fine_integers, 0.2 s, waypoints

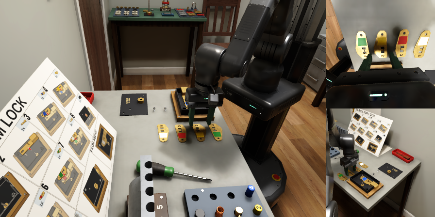R 489 52 30, 0 0 -100, 88 -47 0, 51. Base. Camera 942 434 489, -50 -65 -58, -81 59 3
48920,5229,3009,26953,16103,68,5139,0,0,0

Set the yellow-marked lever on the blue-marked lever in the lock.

48941,5187,2780,26957,16104,74,5139,0,-4,0
